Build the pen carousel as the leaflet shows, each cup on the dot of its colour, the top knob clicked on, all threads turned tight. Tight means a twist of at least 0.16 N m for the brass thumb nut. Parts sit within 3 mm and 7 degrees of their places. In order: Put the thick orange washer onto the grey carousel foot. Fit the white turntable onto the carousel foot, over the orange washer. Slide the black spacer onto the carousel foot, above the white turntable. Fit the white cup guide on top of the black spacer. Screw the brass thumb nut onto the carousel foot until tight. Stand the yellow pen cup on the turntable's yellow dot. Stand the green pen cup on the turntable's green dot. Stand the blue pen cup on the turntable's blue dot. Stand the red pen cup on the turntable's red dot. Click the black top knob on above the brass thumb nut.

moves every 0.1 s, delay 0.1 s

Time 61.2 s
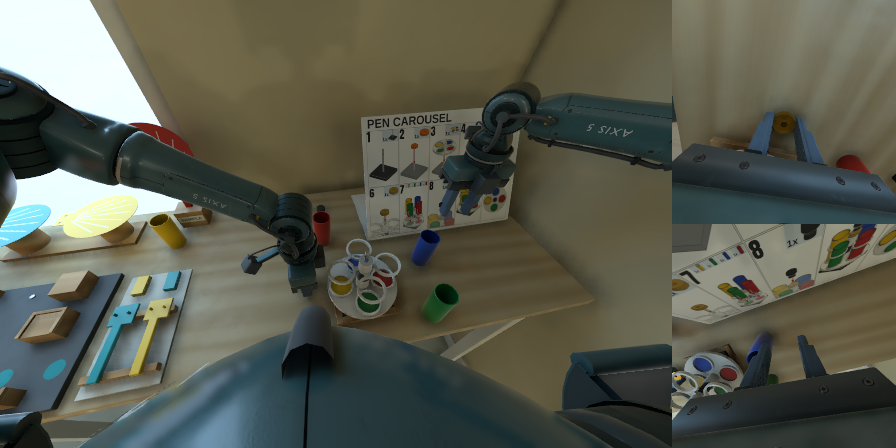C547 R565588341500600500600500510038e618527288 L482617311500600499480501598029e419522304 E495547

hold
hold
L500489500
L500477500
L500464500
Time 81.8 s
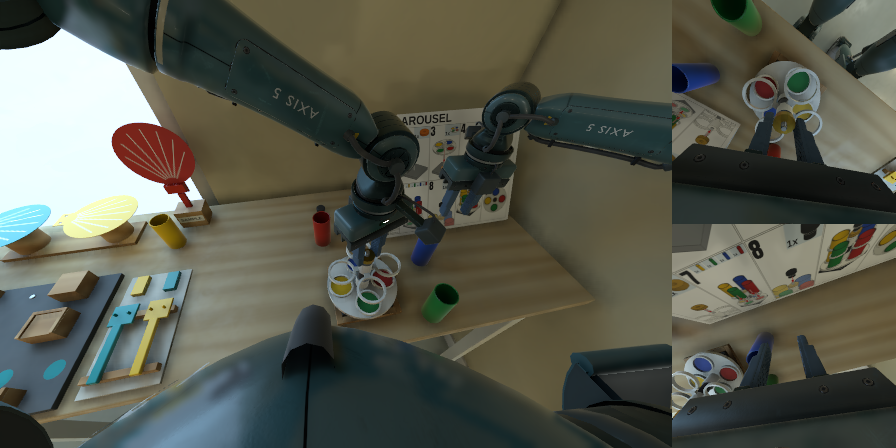C547 R565588341500600500600500510038e618527288 L512587311500600500410500457029e449494296 E495547

L500500500501553501500
L500500500500553500500
L500500500500553500500
L499500500501552501500
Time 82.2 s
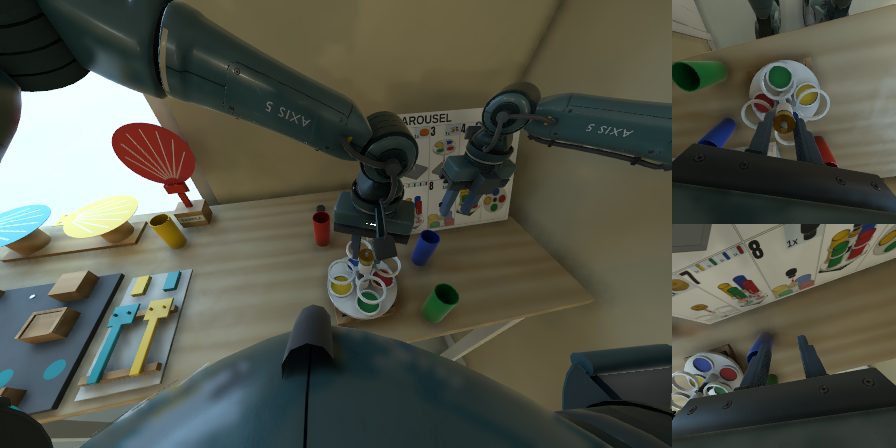C547 R565588341500600500600500510038e618527288 L512587311501600500406500535029e445501300 E495547

L499500500501553501500
L499500500501553501500e495511505
L499500500501553500500
L499500500501553501500
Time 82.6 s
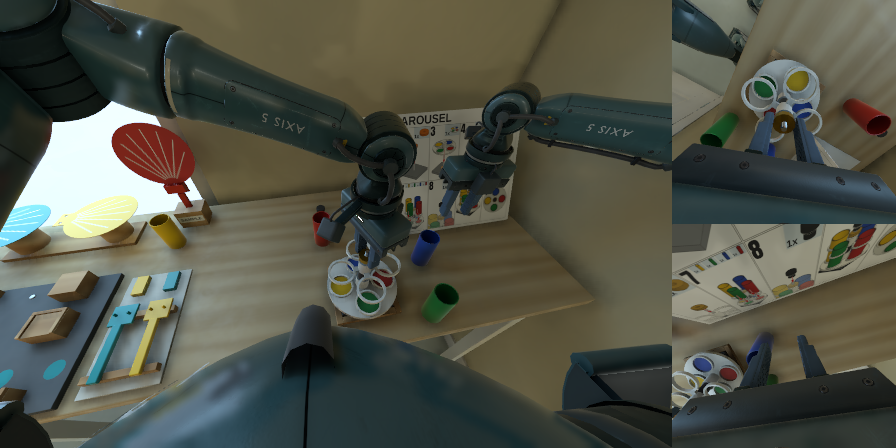C547 R565588341500600500600500510038e618527288 L512587311501600500459500591029e442507303 E495547

L499500500501553501500
L499500500501552501500
L499500500501552500500e497509503
L499500500501553500500
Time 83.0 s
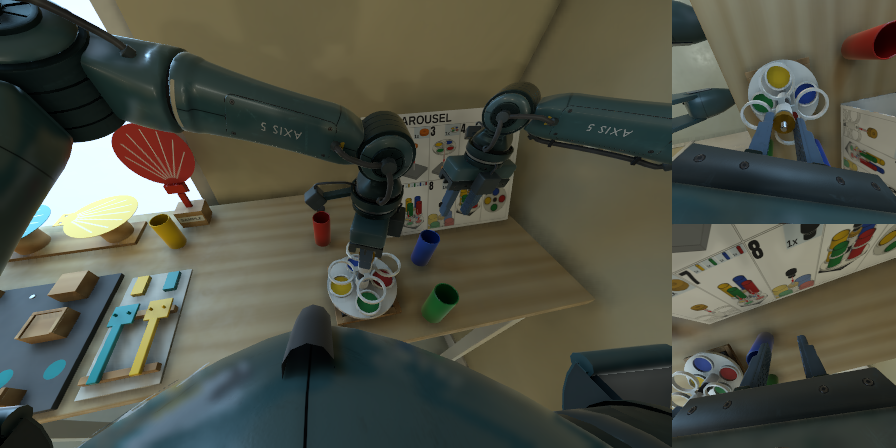C547 R565588341500600500600500510038e618527288 L512587311501600500536500593029e440513305 E495547

L499500500501553500500
L499500500501553500500
L499500500501553500500e499507502
L499500500501553500500
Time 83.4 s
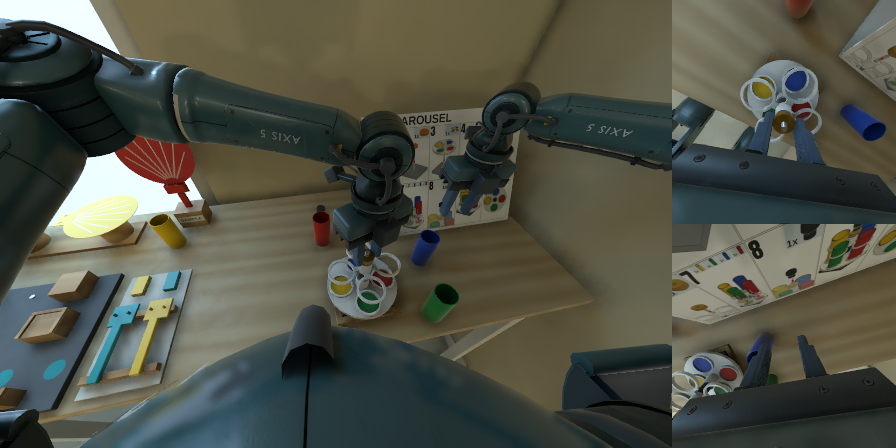C547 R565588341500600500600500510038e618527288 L512587311501600500592499539029e438518307 E495547

L499500500501553500500
L499500500501553501500
L499500499501553501500
L499500499501549500510e500505501
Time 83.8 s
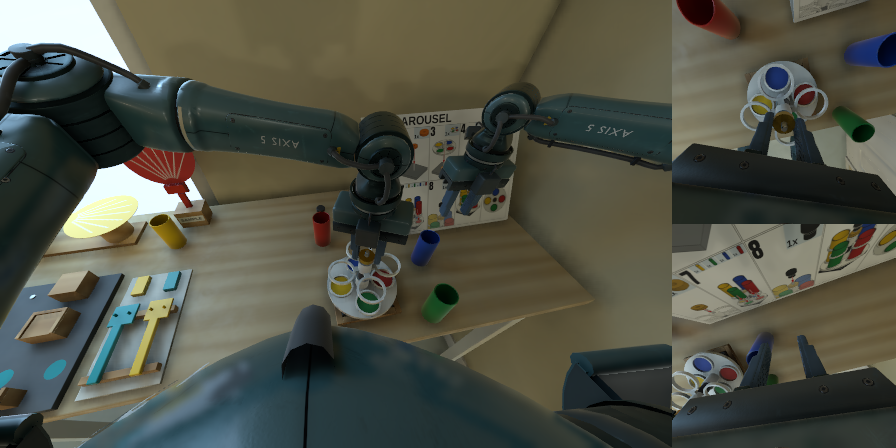C547 R565588341500600500600500510038e618527288 L512587311501600500592499462029e438521308 E495547

L499500499501531500500
hold
L501500500
L501500500500496501500
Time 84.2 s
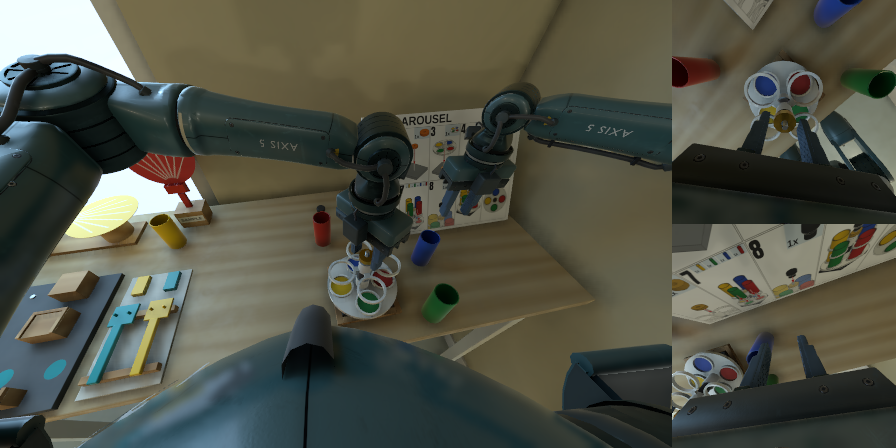C547 R565588341500600500600500510038e618527288 L512587311501600500565499424039e437523308 E495547

L500500500499478500500
L500500500499458500500
L500500500499449500500
L501500500499447500500e502491498
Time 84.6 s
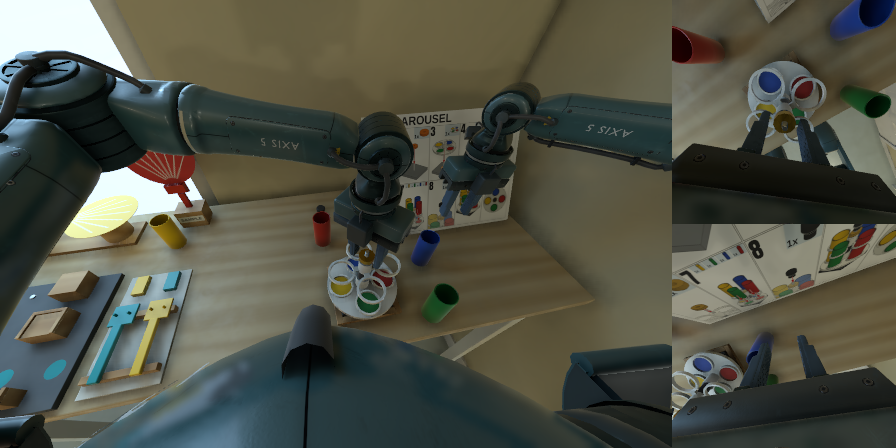C547 R565588341500600500600500510038e618527288 L512587311501600500586499449039e438522308 E495547

L500500500500447499500
L500500500500447499500
L500500500499447500500e502490497
L500500500499447500500
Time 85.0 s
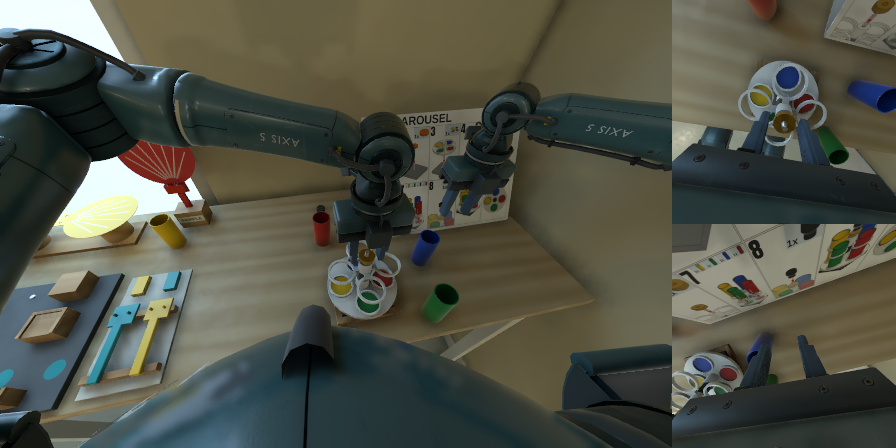C547 R565588341500600500600500510038e618527288 L512587311501600501597499525039e438518307 E495547

L500500500499447499500
L500500500499447499500
L500500500499447500500e504487496
L500500500499447500500
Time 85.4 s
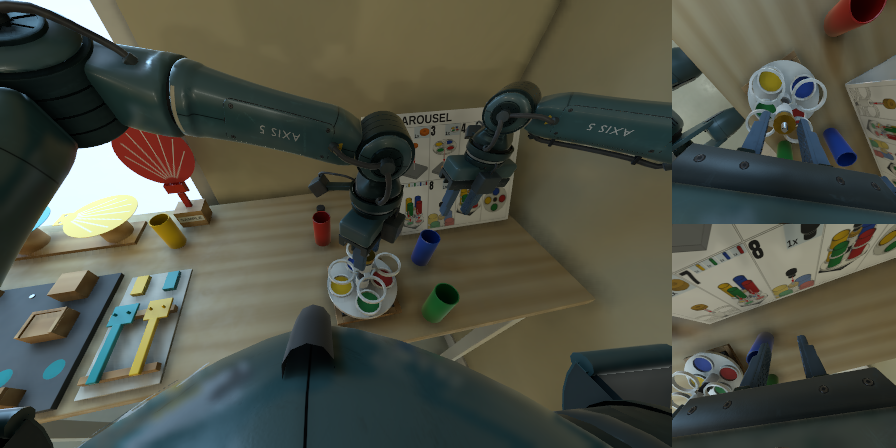C547 R565588341500600500600500510038e618527288 L512587311501600500549499587039e439514306 E495547

L500500500500447499500
L500500500500447500500
L500500500499447500500
L500500501499447499500
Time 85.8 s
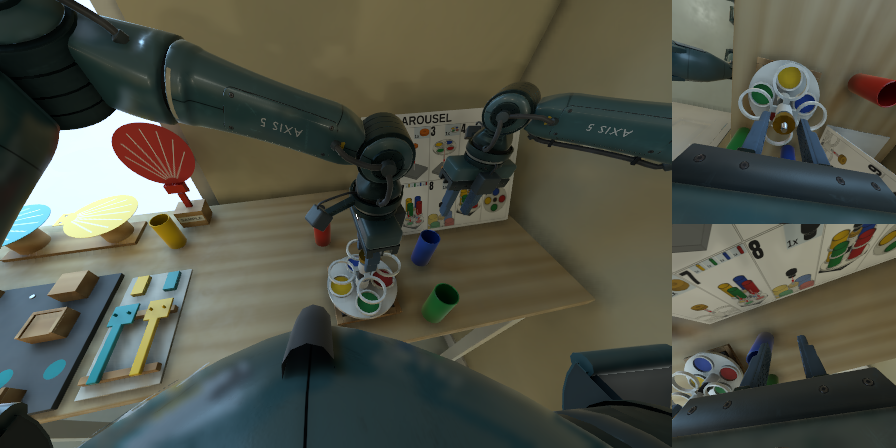C547 R565588341500600500600500510038e618527288 L512587311500600501472500596039e442508304 E495547

L500500500499447499500e506485493
L500500500499448500500
L501499500500447500500
L500499500500447500500
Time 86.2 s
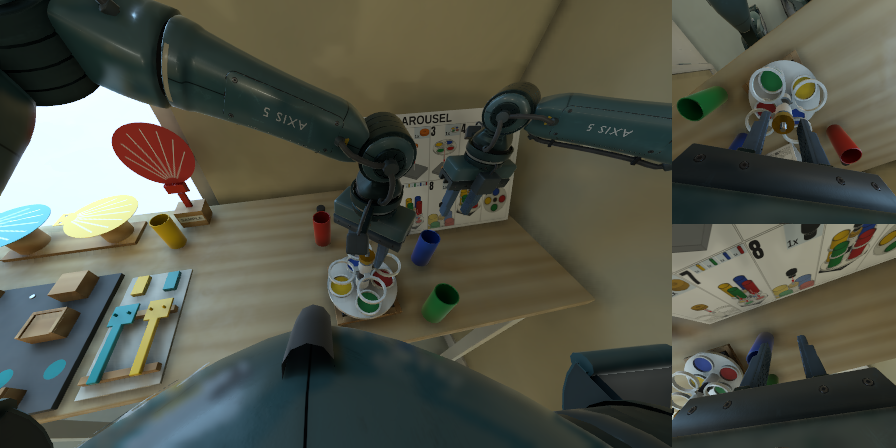C547 R565588341500600500600500510038e618527288 L512587311500600500412500547039e444503301 E495547

L500500500499448499500
L500500500499447499500
L500500500499447500500
L500500500499447500500
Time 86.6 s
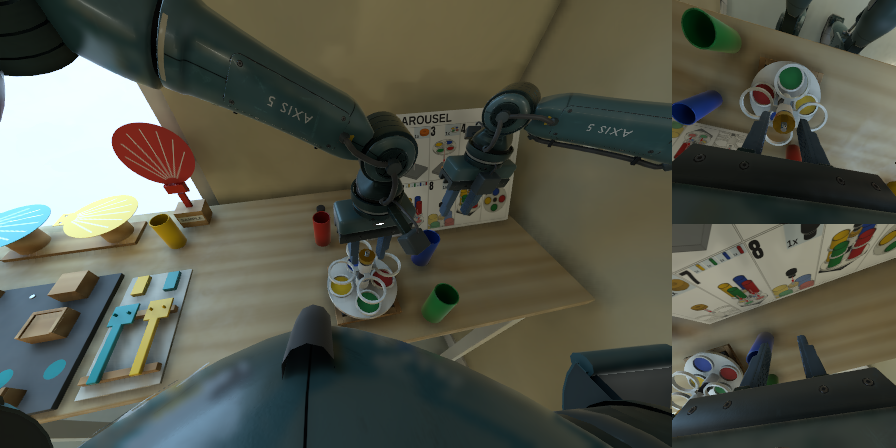C547 R565588341500600500600500510038e618527288 L512587311501600500405501470039e447497297 E495547

L500500500500447499500
L500500500500447499500
L500500500499448499500
L500500501499451499500
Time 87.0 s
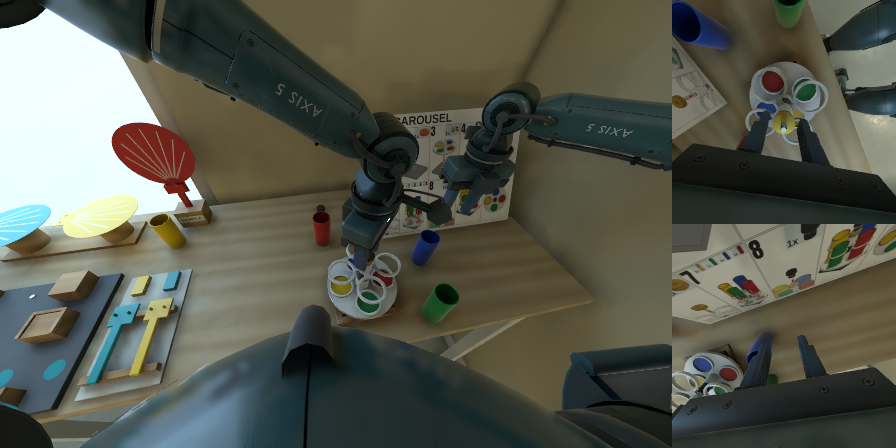C547 R565588341500600500600500510038e618527288 L512587311500600500455501410039e453490292 E495547

L500500500499469500500
hold
L500500500500499500500
L500500500500500500478
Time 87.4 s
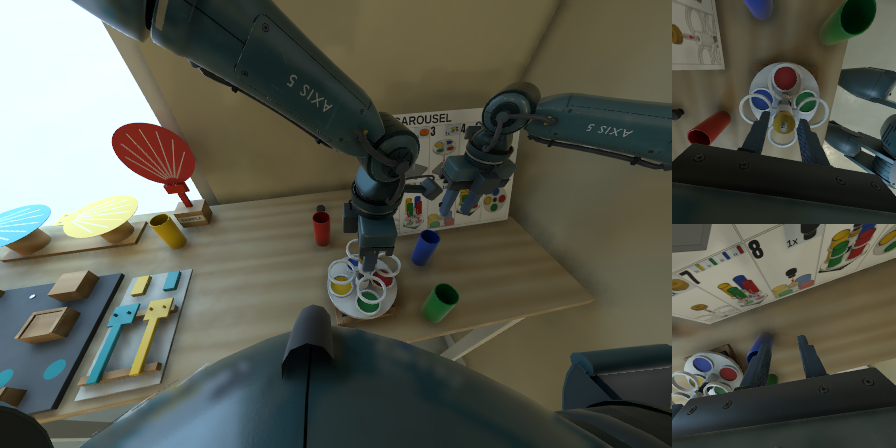C547 R565588341500600500600500510038e618527288 L512587311500600500501500400039e457487289 E495547

hold
hold
hold
hold
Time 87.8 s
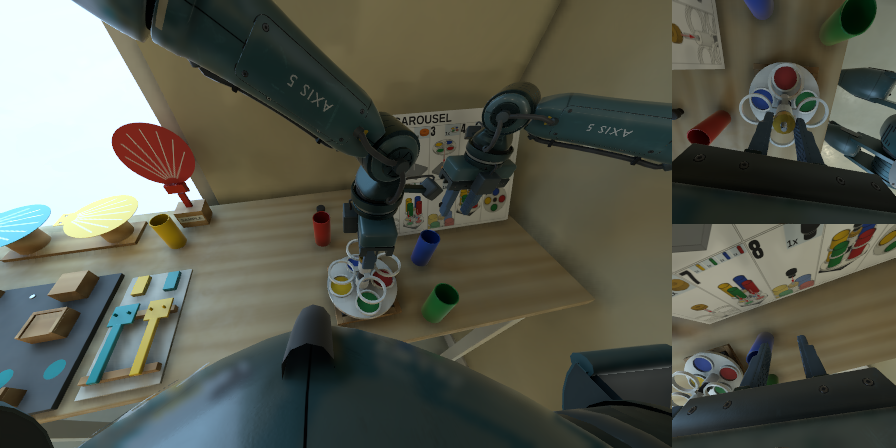C547 R565588341500600500600500510038e618527288 L512587311500600500501500400029e457487289 E495547

hold
L500500500501523500500
L500500500501545500500
L500500500501553501500
L500500500501553501500
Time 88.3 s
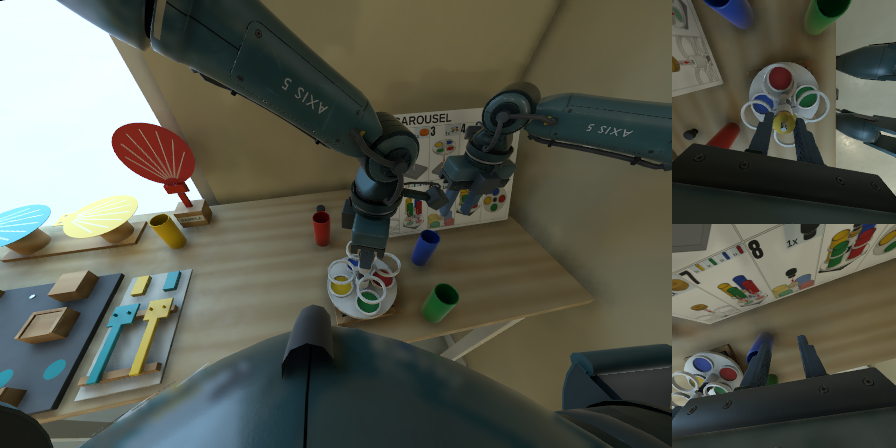C547 R565588341500600500600500510038e618527288 L512587311500600500469500405029e454489291 E495547

L500500500501553500500
L500500500500553500500
L500500500501553501500
L500500500501553500500
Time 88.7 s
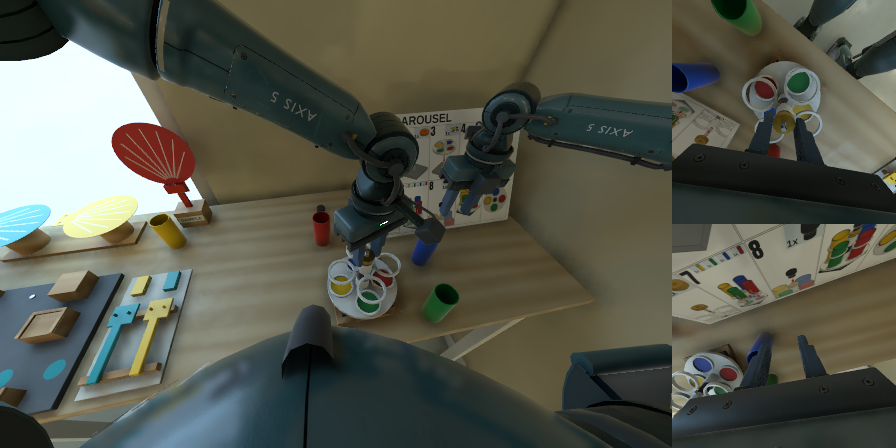C547 R565588341500600500600500510038e618527288 L512587311500600500410500456029e448496297 E495547

L500500500501553500500e492512508
L500500500501553501500
L500500500501553501500
L500500500500553501500
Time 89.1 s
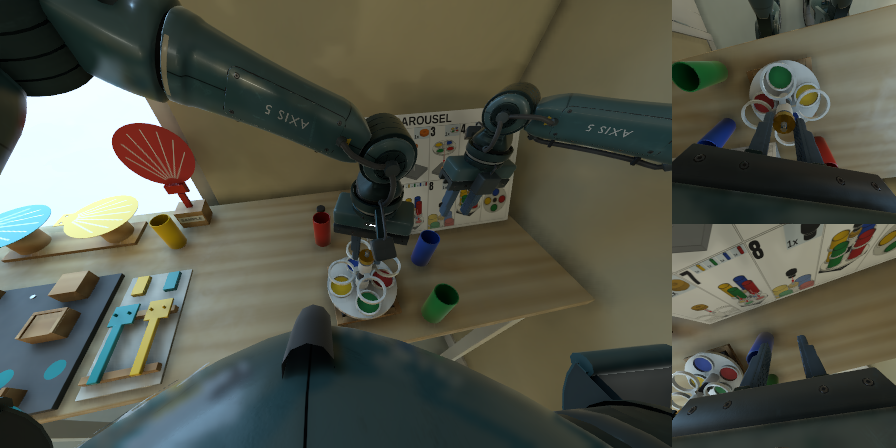C547 R565588341500600500600500510038e618527288 L512588311500600501406500534029e445502301 E495547

L500500500500554501500
L500500500501554500500
L500500500501554500500
L500500500501553500500e496509503
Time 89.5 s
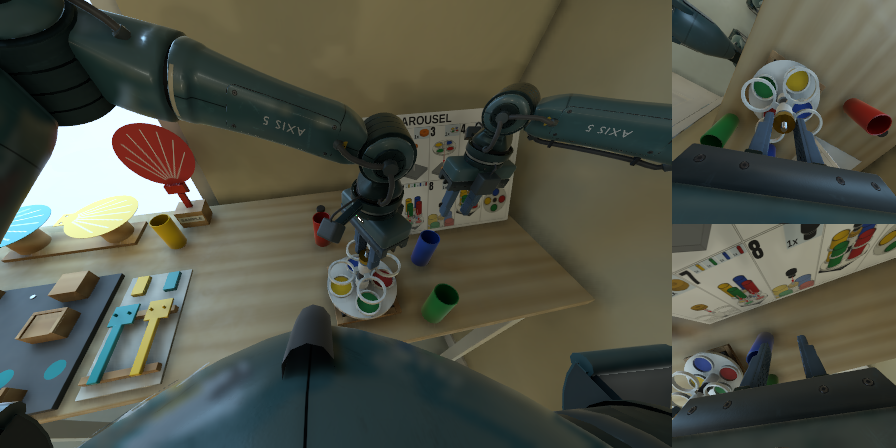C547 R565588341500600500600500510038e618527288 L512588311501600500460500592029e441509304 E495547

L500500500501553500500
L500500500501553501500
L500500500501553501500
L500500500501553500500
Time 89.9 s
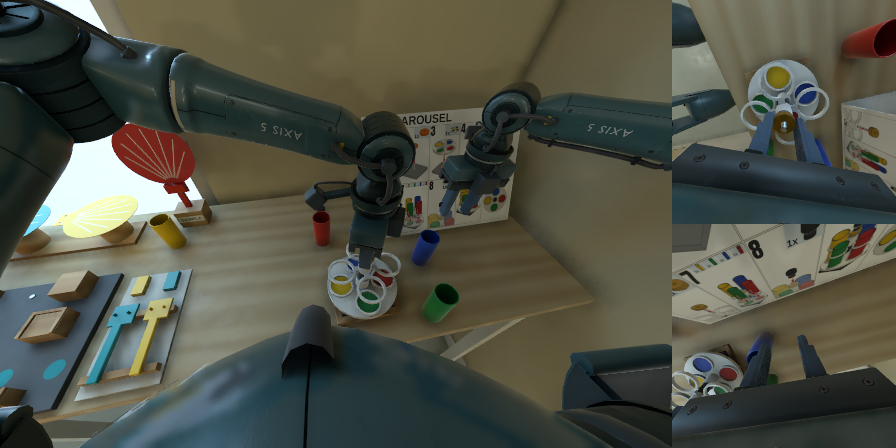C547 R565588341500600500600500510038e618527288 L512587311501600500538500593029e440513306 E495547

L500500500501554500500e496507502
L499500500501554500500
L499500500501553500500
L499500499501553500500
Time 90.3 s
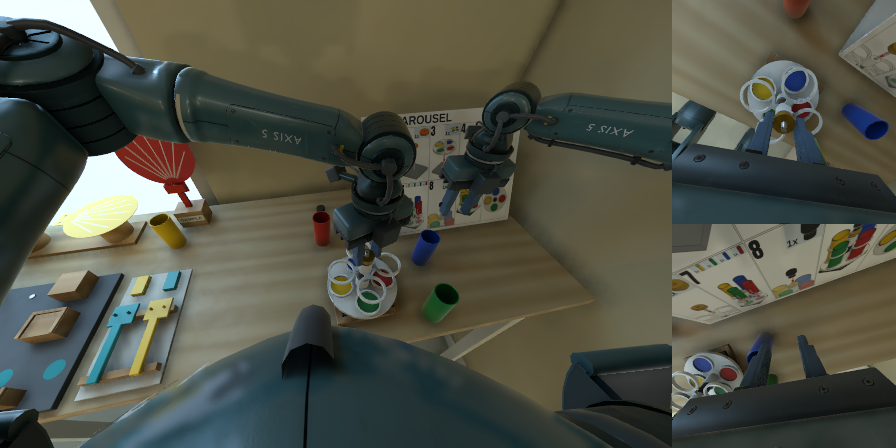C547 R565588341500600500600500510038e618527288 L512587311500600500593500537029e439517307 E495547

L500500499501554500500
L499500499500554500500
L499500499500554500500e499505501
L499500499501549501510
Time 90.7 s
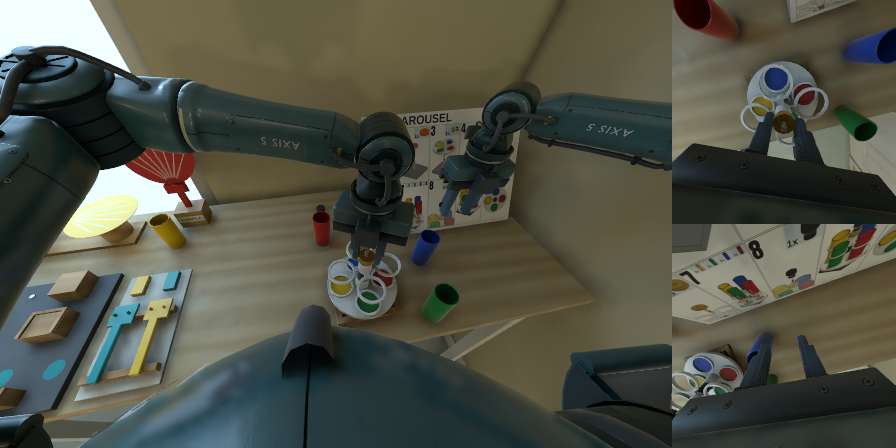C547 R565588341500600500600500510038e618527288 L512587311501600500591499459029e438522308 E495547

L499500499501531501500
hold
L501500500500502500500
L501500500499496500500
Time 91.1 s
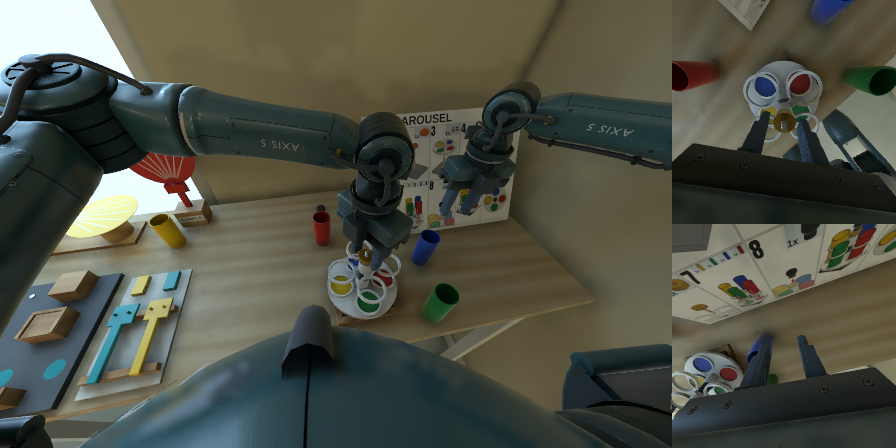C547 R565588341500600500600500510038e618527288 L512587311501600500562500422039e438523308 E495547

L500500500499478500500
L500500500500458500500
L500500500500449500500
L500500500499447499500
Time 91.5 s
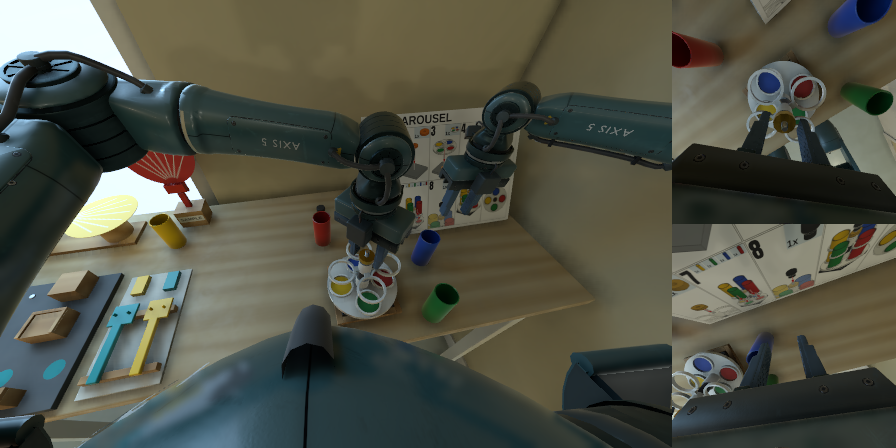C547 R565588341500600500600500510038e618527288 L512587311501600500584500445039e438522308 E495547

L500500500499447499500e501491498
L500500500499447500500
L500500500499447500500
L500501501499447499500
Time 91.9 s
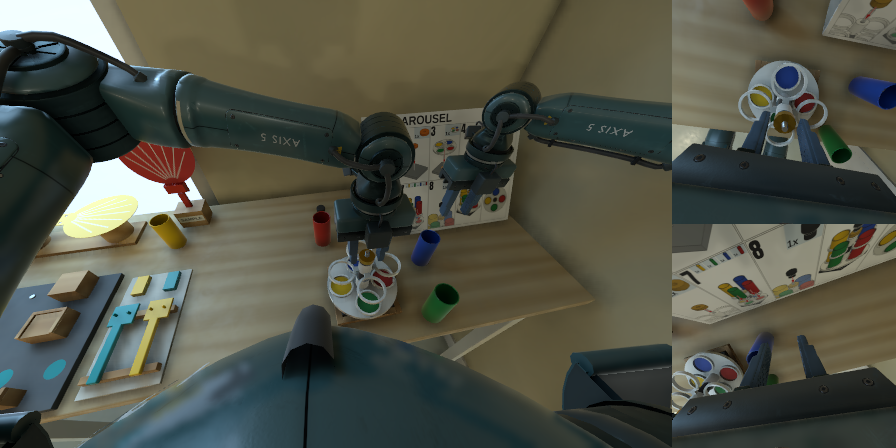C547 R565588341500600500600500510038e618527288 L512587311501600500598499521039e439518307 E495547

L500500501500447499500e502489497
L500500500499447500500
L500500499499447500500
L500500500499447499500
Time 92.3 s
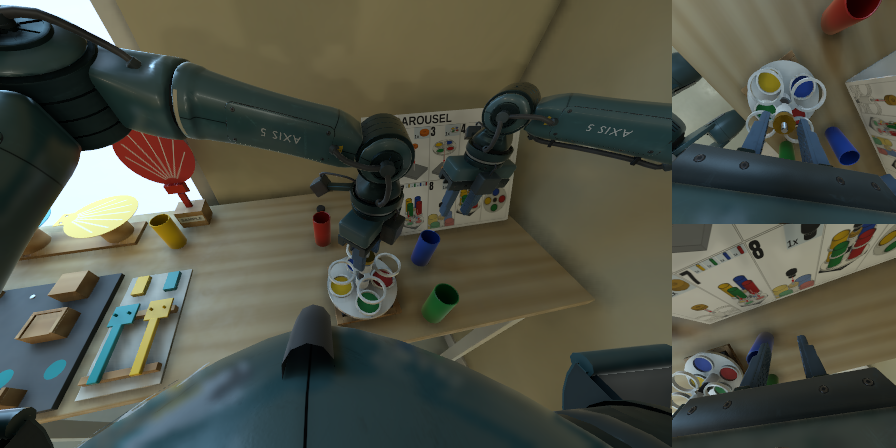C547 R565588341500600500600500510038e618527288 L512588311501600500553499585039e440515306 E495547

L500500500500447500500e504487495
L500499500500447500500
L500499500499447500500
L500500500499447499500
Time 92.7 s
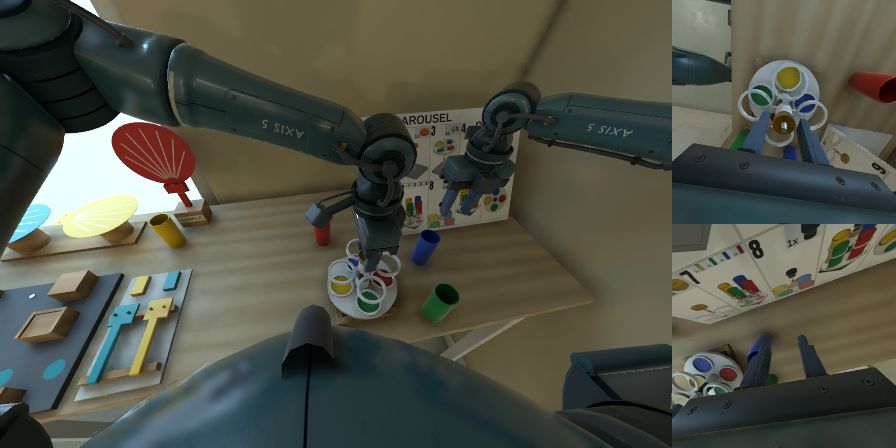C547 R565588341500600500600500510038e618527288 L512587311500600501476499597039e441509304 E495547

L500500500499447499500e506486494
L500500500499448499500
L500500500500448500500
L500500500499447500500
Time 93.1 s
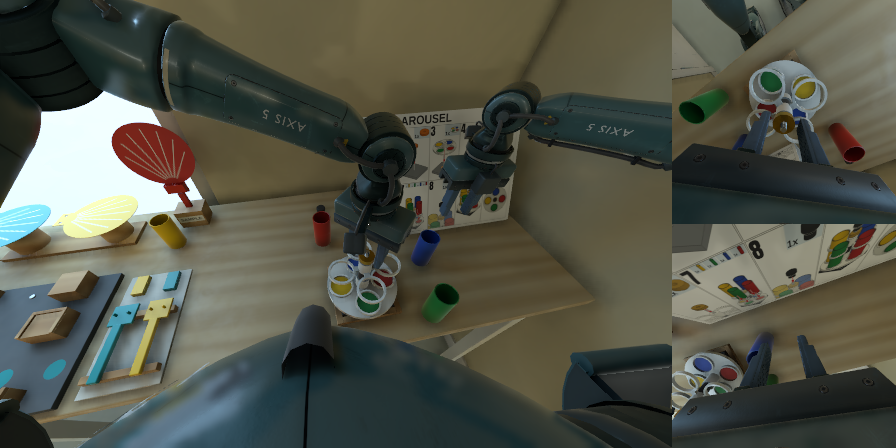C547 R565588341500600500600500510038e618527288 L512588311501600500414501551039e443504302 E495547

L500500500499447499500
L500500500500447499500
L500500500499447500500
L501500500499447500500e513484488
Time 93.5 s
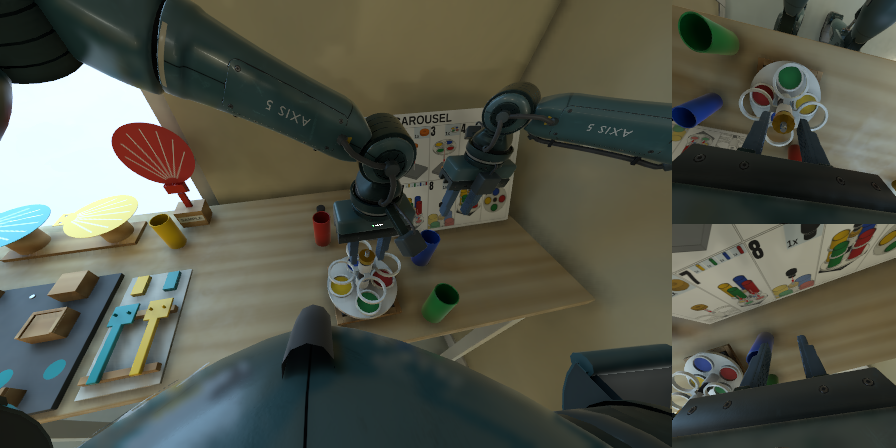C547 R565588341500600500600500510038e618527288 L512588311501600501404501473039e447498298 E495547

L501500500499448499500
L500500500499447499500
L499500500499447500500
L500500501499451500500
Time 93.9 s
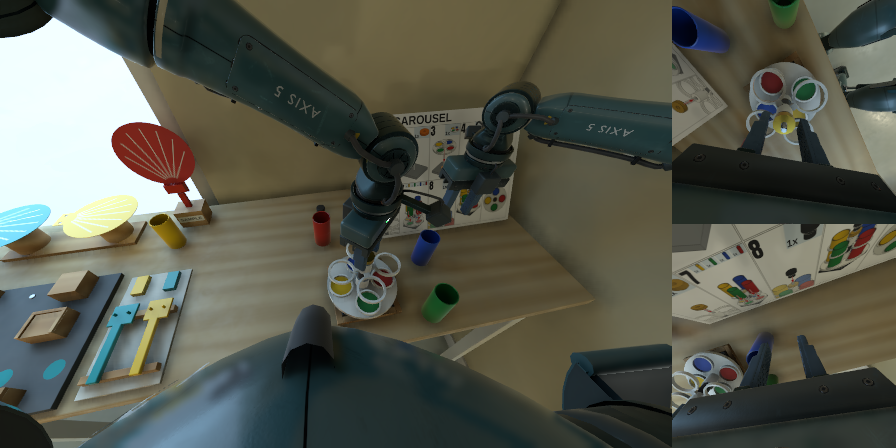C547 R565588341500600500600500510038e618527288 L512588311501600500452500412039e452491293 E495547

L501500500500470500500
L500500500500489500500
hold
L500499500500500500478
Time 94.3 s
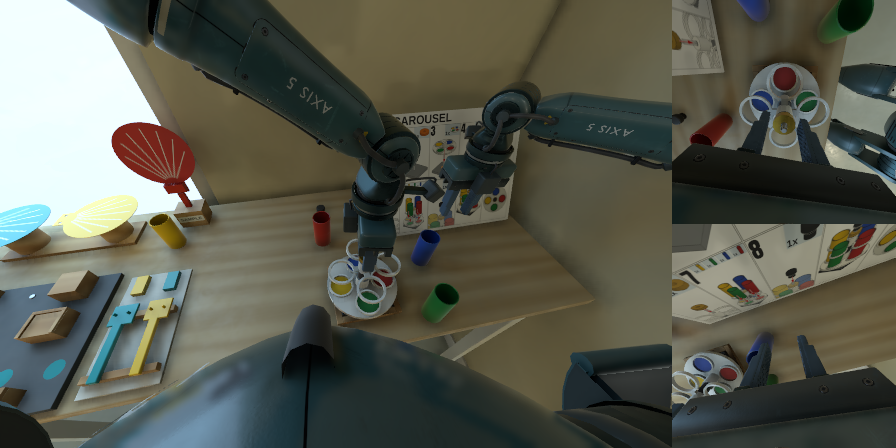C547 R565588341500600500600500510038e618527288 L512588311500600500497500400039e456488289 E495547

L500499500500501500500
L500500500
hold
hold
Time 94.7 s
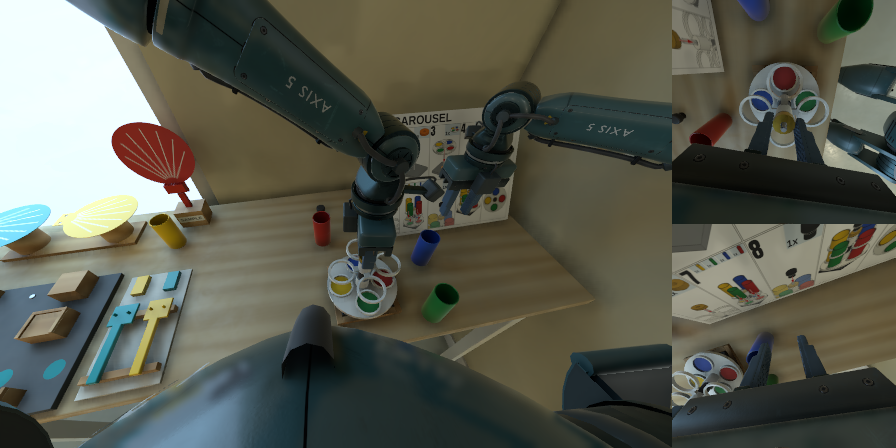C547 R565588341500600500600500510038e618527288 L512587311500600500497500400029e456488289 E495547

hold
L500500500500522500500
L500500500501544500500
L500500500501553500500
L500500500501553501500
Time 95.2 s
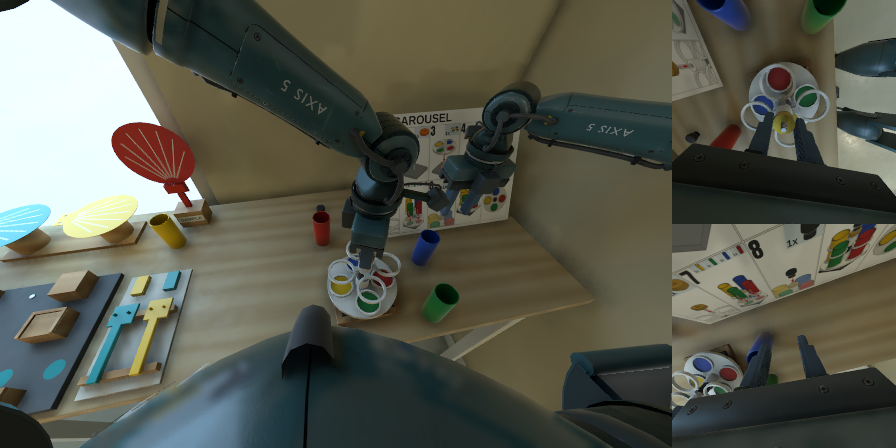C547 R565588341500600500600500510038e618527288 L512587311500600500465500406029e453490292 E495547

L500500500501553501500
L500500500501553500500
L500500500501553500500
L500500500501553500500
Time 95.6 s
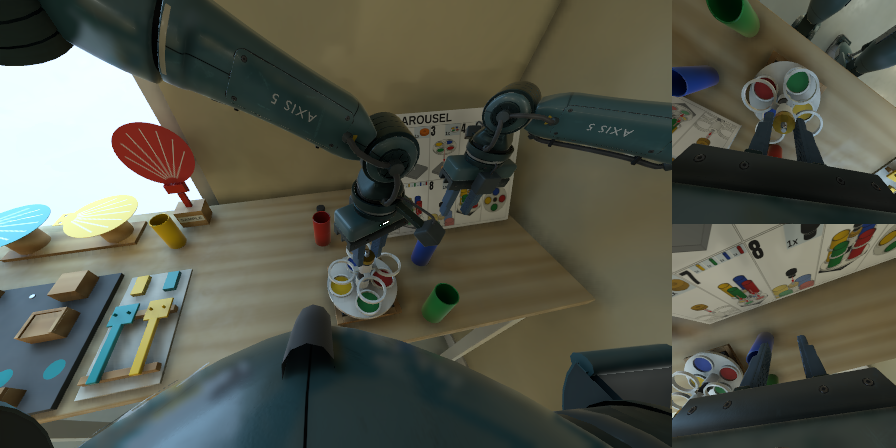C547 R565588341500600500600500510038e618527288 L512587311500600500409500460029e448497297 E495547

L500500500501553500500
L500500500501553501500
L500500500501553501500
L500500500500553501500e495512506
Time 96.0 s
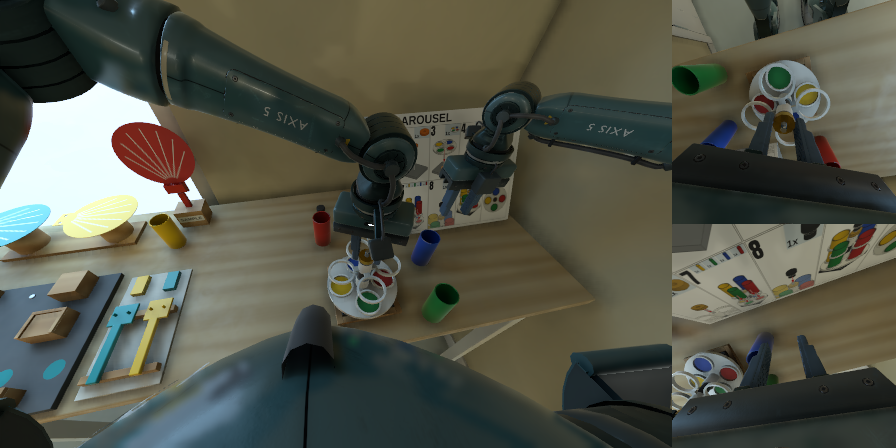C547 R565588341500600500600500510038e618527288 L512587311500600501407500537029e444503301 E495547

L500500500500553501500
L500500500501553500500
L500500500501553500500
L500500500501553500500
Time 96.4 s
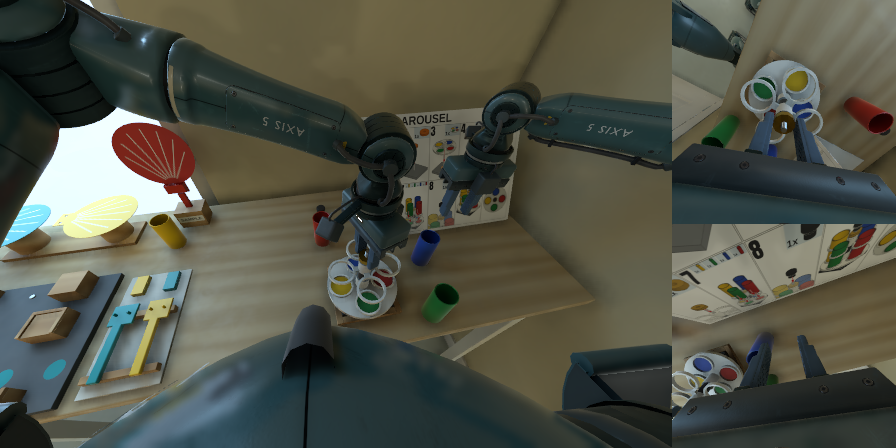C547 R565588341500600500600500510038e618527288 L512588311501600500462500593029e441509304 E495547

L500500500501553500500e497509503
L500501500501553500500
L500501500502554500500
L500501500502553500500
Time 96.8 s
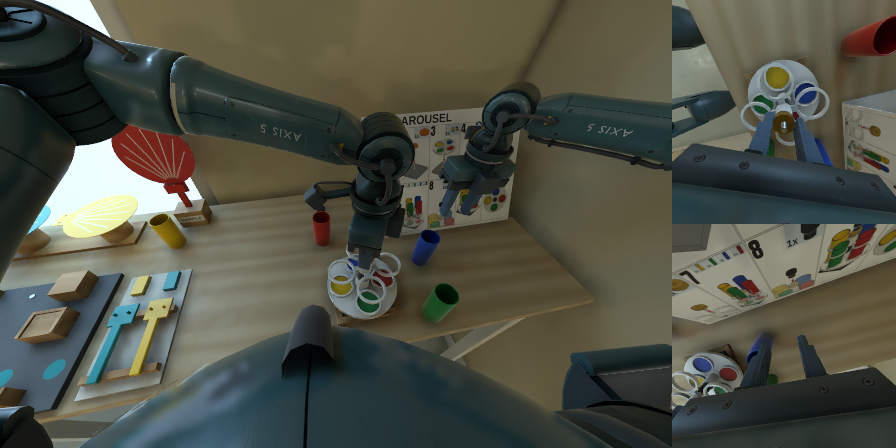C547 R565588341500600500600500510038e618527288 L512588311501600500540500592029e439514306 E495547

L500500499501553501500
L500500499501554501500e499507502
L500501499501554500500
L499501500500551500500
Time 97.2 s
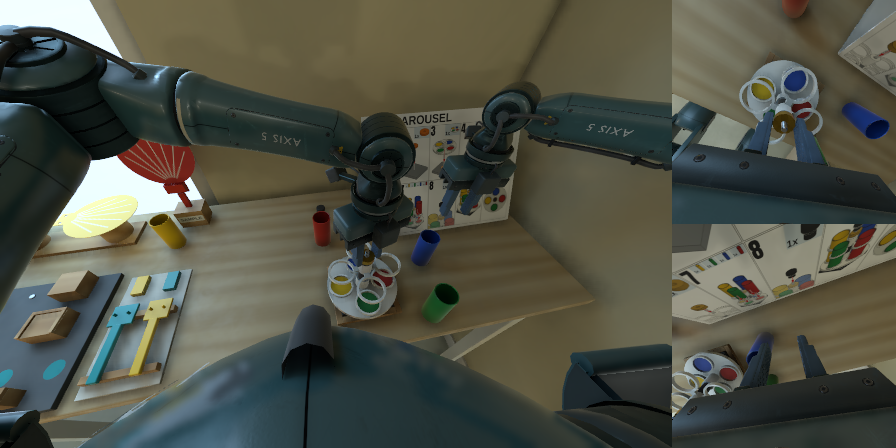C547 R565588341500600500600500510038e618527288 L512588311501600500594499535030e439518307 E495547

L499501500500538500500
L499500500501526500500
L500500500500492500500
L500500500
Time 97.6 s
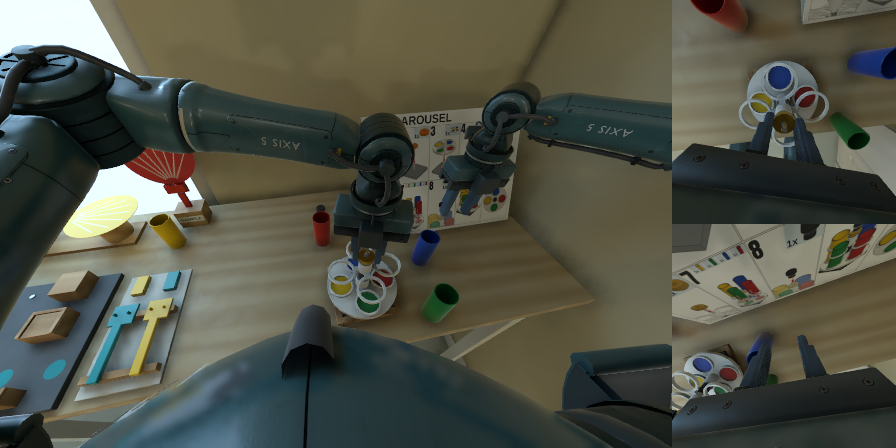C547 R565588341500600500600500510038e618527288 L512588311501600500598499478029e438521308 E495547

hold
hold
hold
L500500500500502500500
L500500500500505500500
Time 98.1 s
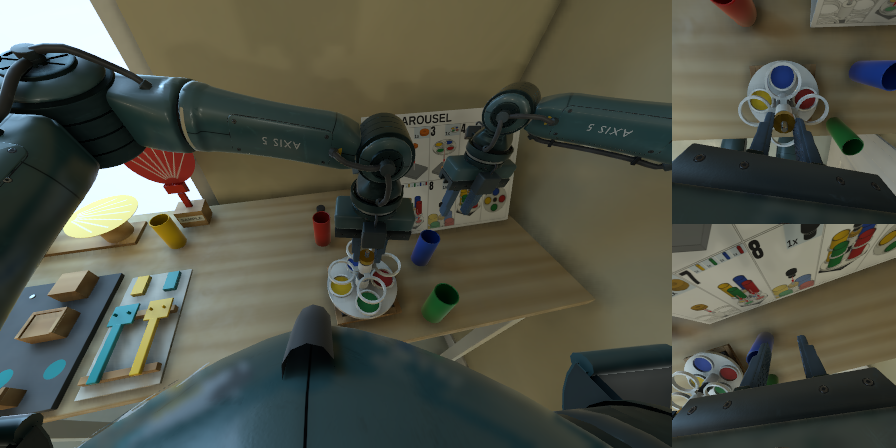C547 R565588341500600500600500510038e618527288 L512588311501600500600499492027e438521308 E495547

L500500500500508500500
L500500500500509500500
L500500500500509500500
L500500500500508500500
